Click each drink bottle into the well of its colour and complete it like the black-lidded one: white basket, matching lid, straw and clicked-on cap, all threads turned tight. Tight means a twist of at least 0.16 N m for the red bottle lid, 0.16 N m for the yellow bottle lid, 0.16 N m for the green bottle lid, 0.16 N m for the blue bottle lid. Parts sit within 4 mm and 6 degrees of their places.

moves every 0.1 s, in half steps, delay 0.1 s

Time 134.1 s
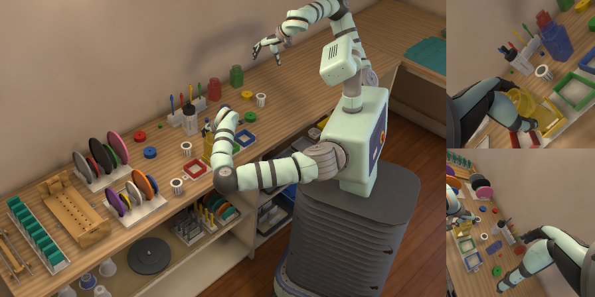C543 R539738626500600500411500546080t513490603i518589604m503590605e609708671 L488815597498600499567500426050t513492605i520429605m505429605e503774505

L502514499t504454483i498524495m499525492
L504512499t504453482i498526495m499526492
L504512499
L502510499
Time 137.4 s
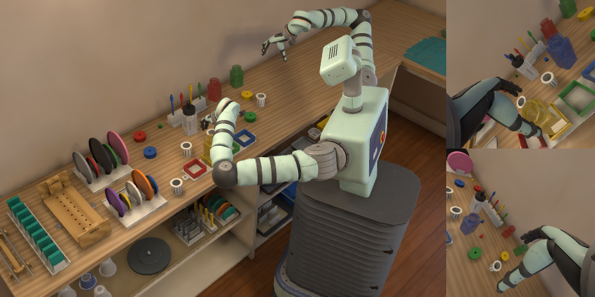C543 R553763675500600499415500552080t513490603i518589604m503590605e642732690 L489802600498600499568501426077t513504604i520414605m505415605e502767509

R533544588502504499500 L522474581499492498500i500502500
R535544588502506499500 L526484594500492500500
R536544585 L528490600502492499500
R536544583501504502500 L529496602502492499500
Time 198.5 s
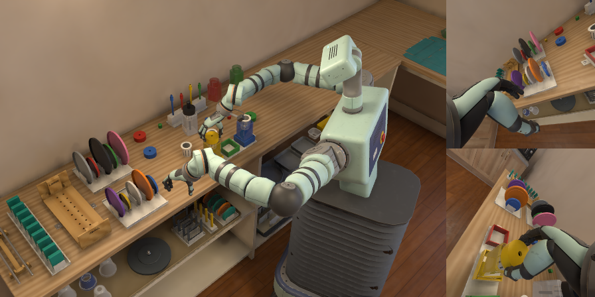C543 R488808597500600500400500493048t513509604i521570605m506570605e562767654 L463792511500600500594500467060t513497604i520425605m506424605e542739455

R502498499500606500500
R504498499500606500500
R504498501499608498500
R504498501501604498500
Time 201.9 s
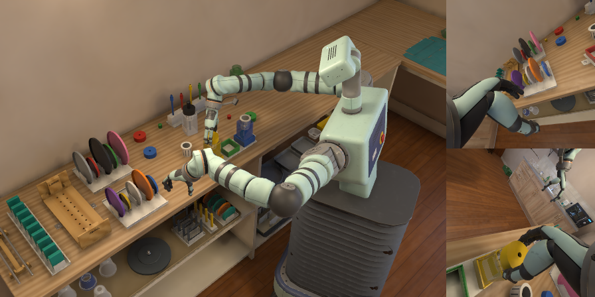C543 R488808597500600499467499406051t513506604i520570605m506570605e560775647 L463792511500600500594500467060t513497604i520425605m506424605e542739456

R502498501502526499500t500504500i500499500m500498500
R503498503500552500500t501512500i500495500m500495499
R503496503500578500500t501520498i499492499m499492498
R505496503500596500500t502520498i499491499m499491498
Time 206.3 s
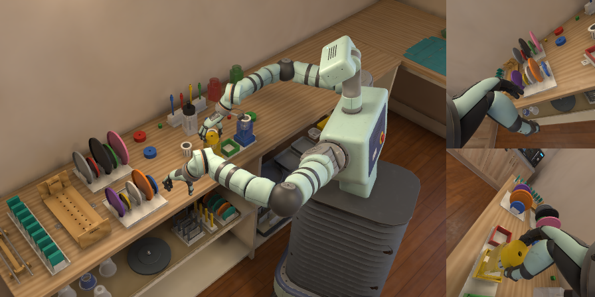C543 R488809597501600500401501483048t512509605i520570605m505570605e562765654 L463792511500600500594500467060t513497604i520425605m506424605e542739455

R504496501501606502500
R504498499502608501500
R504498499502608499500e474468393
R504496501502604499500
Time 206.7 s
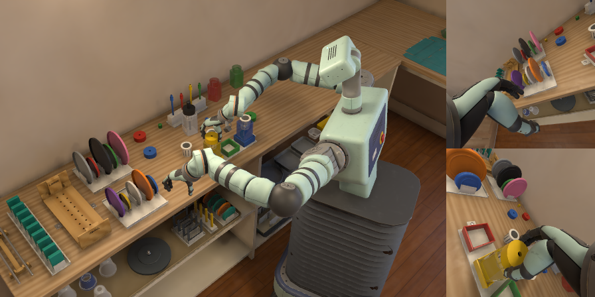C543 R487809597500600499420501559048t511509605i521569605m506569605e557757637 L463792511500600500594500467060t513497604i520425605m506424605e542739455

R504496501502588499500t506519498
R506496500502566499500
R509496502500538500500t511519498i497491499
hold
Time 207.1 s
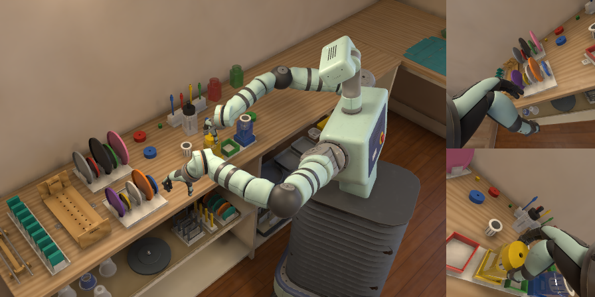C543 R487809597500600500464500593047t505509604i522567605m507570605e555755621 L463792511500600500594500467060t513497604i520425605m506424605e542739455

Rt516519498m498487497
hold
Rt513514499i497493499m498491498
R506496500500502500500t504505500i499498500m500497500
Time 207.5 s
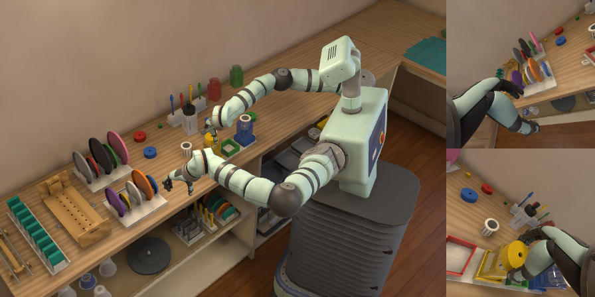C543 R487809597500600500466500594047t506509604i523568605m506570605e555755621 L463792511500600500594500467060t513497604i520425605m506424605e542739455

R506496500500500500500t499500500i500501500m501501500
R506496500499502498500t499499500i500501500m501501500
Rt499498500i500502500m500502500
R506498500502488499500t500498500i500502500m500502500
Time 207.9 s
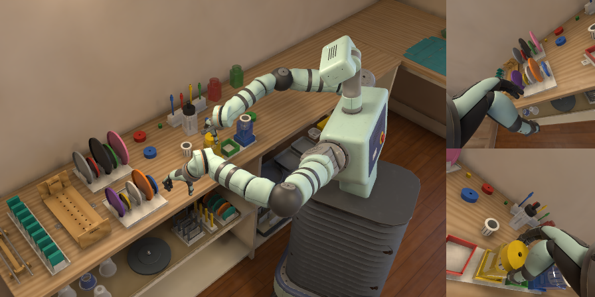C543 R487809597500600500466500594051t505507604i524570605m507572605e555756621 L463792511500600500594500467060t513497604i520425605m506424605e542739455

R506498500500472500500t501495500i499507500m500505500
R505496503500464500500t504492500i498511500m499508500
R503494503500464500500t505493501i497509500m499506500
R502486501500478500500t505496500i498504499
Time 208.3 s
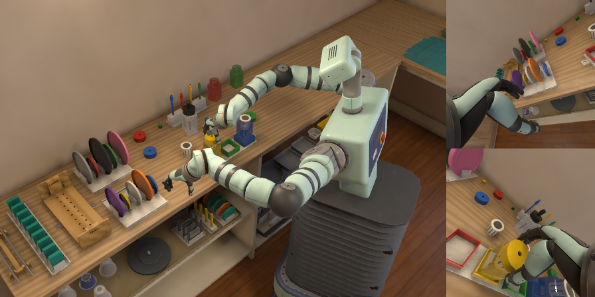C543 R488809598500600500444500583067t508500604i522580606m506579606e556755629 L463792511500600500594500466060t513497604i520425605m506424605e542739455

R504476501t504496500i498502500m499503500
R506462505t503496500i499503500m500504500
R507452517
R511458543
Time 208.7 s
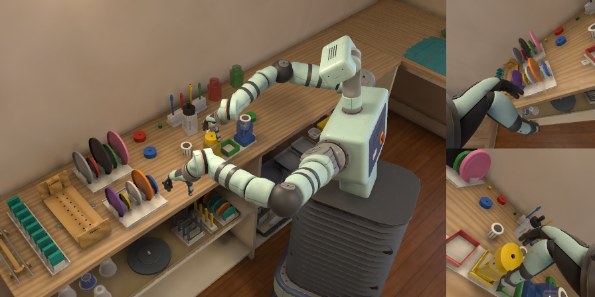C543 R488802599500600500442500581075t512495605i520584605m506583606e556751632 L463792511500600500594500467060t513497604i520425605m506424605e542739455

R517470570
R521484590
R522492600
R522496602
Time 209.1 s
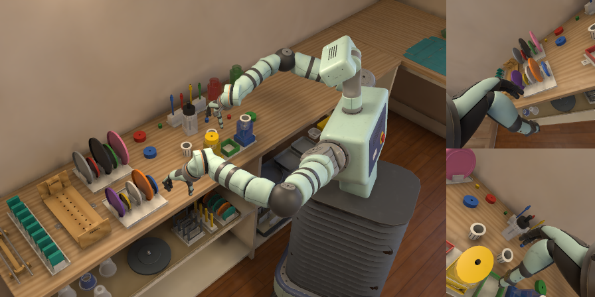C543 R492798617500600500442500581076t513495605i520584605m506583606e561748649 L463792512500600500594500466060t513497604i520425605m506424605e541739456

R522500602
R522500602
R522502602
R522502602
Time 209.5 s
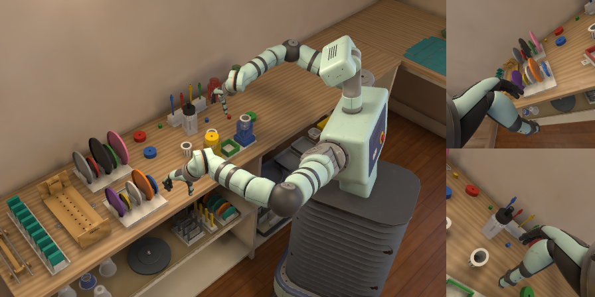C543 R496799639500600500442500581076t513495605i520584605m506583606e570750665 L463792511500600500594500466060t513497604i520425605m506424605e542739455

R523502604
R522502602
R524502601
R524502601
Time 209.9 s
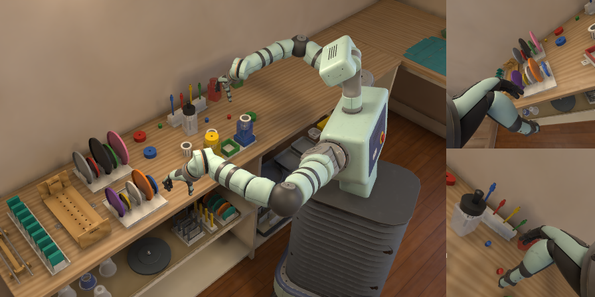C543 R501800662500600500442500581076t513495605i520584605m506583606e581752678 L463792511500600500594500466060t513497604i520425605m506424605e542739455

R522500602
R522502602
R522502602
R522502602
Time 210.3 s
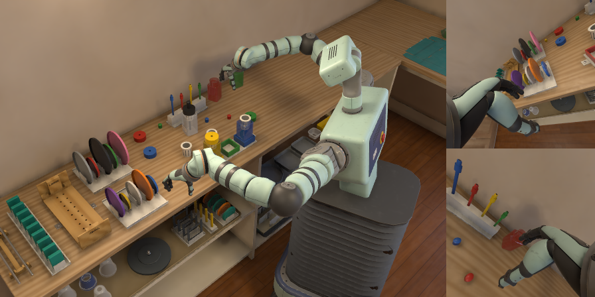C543 R505801685500600500442500581076t513495605i520584605m506583606e592755686 L463792511500600500594500467060t513497604i520425605m506424605e542739455

R522502602
R522502602
R522502602
R522502602
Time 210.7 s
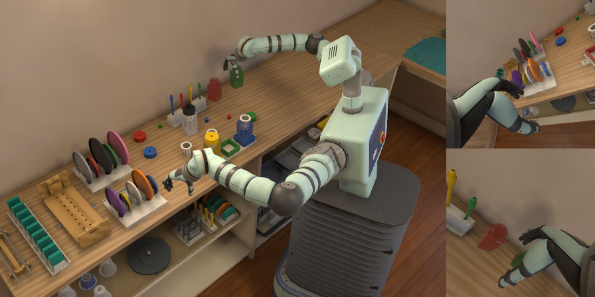C543 R510802707501600500442501581076t513495605i520584605m506583606e599758690 L463792511500600500594500467060t513497604i520425605m506424605e542739455

R523504597
R521510592
R518514580
R515518562
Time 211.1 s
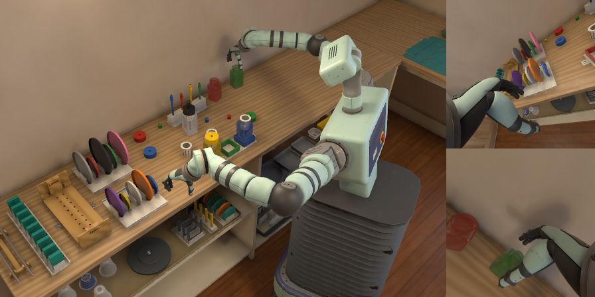C543 R514805727501600500442501581076t513495605i520584605m506583606e600761691 L463792512500600500594500467060t513497604i520425605m506424605e542739455

R511520543
R507518523
R505512509
R503506503
